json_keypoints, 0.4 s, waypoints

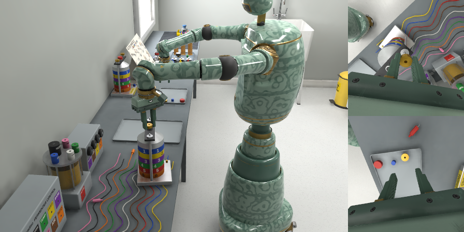R 569 -273 144, 1 1 -100, 99 12 1, 42. L 501 570 289, -3 1 -100, 77 64 -2, 25. Base. Camera 258 1730 920, 11 -89 -45, -99 -12 -1
{"right": {"points": [567.8, -274.2, 264.2, 537.6, -276.4, 144.0, 599.7, -269.2, 144.5]}, "left": {"points": [504.4, 569.2, 408.6, 518.7, 584.4, 288.3, 483.9, 555.5, 289.0]}, "base": [0.0, 0.0, 0.000]}

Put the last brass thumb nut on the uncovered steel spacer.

{"right": {"points": [566.1, -270.9, 224.1, 535.9, -273.1, 103.8, 598.0, -265.9, 104.4]}, "left": {"points": [504.7, 564.7, 390.6, 509.3, 571.7, 270.4, 493.9, 559.0, 270.8]}, "base": [-0.1, 0.0, 0.000]}
